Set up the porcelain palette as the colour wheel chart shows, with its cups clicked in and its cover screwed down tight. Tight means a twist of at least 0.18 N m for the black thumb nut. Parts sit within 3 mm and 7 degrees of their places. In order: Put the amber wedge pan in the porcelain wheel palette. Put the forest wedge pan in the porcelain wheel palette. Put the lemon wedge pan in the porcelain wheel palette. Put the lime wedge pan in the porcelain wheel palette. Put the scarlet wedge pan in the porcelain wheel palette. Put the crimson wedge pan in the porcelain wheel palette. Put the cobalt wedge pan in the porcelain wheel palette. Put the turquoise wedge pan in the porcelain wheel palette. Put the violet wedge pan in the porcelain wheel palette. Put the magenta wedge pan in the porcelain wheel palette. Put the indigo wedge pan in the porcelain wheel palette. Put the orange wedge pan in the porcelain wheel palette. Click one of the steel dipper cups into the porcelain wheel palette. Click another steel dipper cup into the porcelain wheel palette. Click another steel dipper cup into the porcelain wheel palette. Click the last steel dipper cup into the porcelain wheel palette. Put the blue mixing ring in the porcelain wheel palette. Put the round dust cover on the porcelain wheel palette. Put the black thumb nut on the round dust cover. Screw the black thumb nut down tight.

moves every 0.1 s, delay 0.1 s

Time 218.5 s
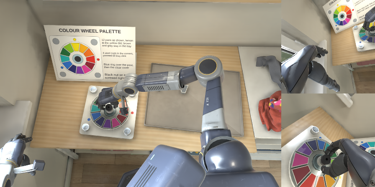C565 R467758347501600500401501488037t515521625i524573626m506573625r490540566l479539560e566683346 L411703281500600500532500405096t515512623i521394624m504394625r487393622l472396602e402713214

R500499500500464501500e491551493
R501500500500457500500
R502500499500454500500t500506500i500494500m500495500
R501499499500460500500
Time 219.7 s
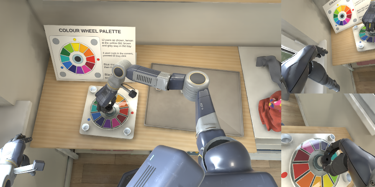C565 R467758347501600500413501451025t514528624i524568626m506568625r490540562l479539556e562696345 L411703281500600500532500405096t515512623i521394624m504394625r487393622l472396602e402713214

R501499499501541500500r500500497l500500498e519464506
R501500499500536500500t504519494r500500497l500500498e503447506
R501500500500529501500e491446503
R502500500500523500500t504518495i498489497m499492497r500501498l500501498
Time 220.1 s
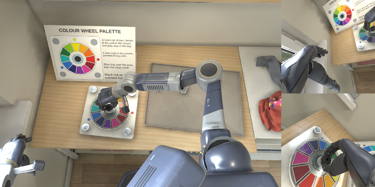C565 R467758347500600500400500502025t515527624i524567626m507567625r491540559l479540553e565677347 L411703281500600500532500405096t515512623i521394624m504394625r487393622l472396602e402713214

R502500499500521500500t503518495e480458496
R502500499500521500500e475459493
R502500499500521500500t502517495m500493498r499501499l500501499
R502500499500525500500
